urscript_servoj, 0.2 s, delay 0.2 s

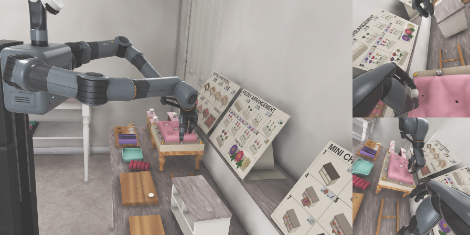R joints 81 39 -74 75 107 -54 -31, 652 12 276, -1 0 -100, 23 97 0, 76, tips 17 1 124, 28 93 125, 6 93 125, -13 40 66. L joints 81 74 -102 98 76 -25 17, 659 284 211, 7 12 -99, -84 55 1, 8, tips 17 -28 123, 25 -61 125, 6 -45 63, -14 -43 56. Torso joints 745. Base. Camera 677 -1238 759, -5 95 -32, 99 8 8
servoj([1.4083, 0.6797, -1.2899, 1.3153, 1.8762, -0.9364, -0.5489]) # right
rq_move(53) # right
set_thumb([0.017, 0.001, 0.124]) # right
set_index([0.028, 0.093, 0.125]) # right
set_middle([0.006, 0.093, 0.125]) # right
set_ring([-0.013, 0.040, 0.066]) # right
servoj([1.4086, 1.2914, -1.7854, 1.7057, 1.3238, -0.4373, 0.2945]) # left
rq_move(233) # left
set_thumb([0.017, -0.028, 0.123]) # left
set_index([0.025, -0.061, 0.125]) # left
set_middle([0.006, -0.045, 0.063]) # left
set_ring([-0.014, -0.043, 0.056]) # left
set_torso([0.745])
set_base([0.000, 0.000, 0.0000])

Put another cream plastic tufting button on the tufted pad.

servoj([1.4093, 0.6798, -1.2888, 1.3140, 1.8775, -0.9381, -0.5494]) # right
rq_move(52) # right
set_thumb([0.018, 0.001, 0.124]) # right
servoj([1.3819, 1.2704, -1.7954, 1.6959, 1.2342, -0.4163, 0.3590]) # left
rq_move(255) # left
set_thumb([0.020, -0.038, 0.120]) # left
set_index([0.024, -0.050, 0.121]) # left
set_ring([-0.013, -0.043, 0.056]) # left
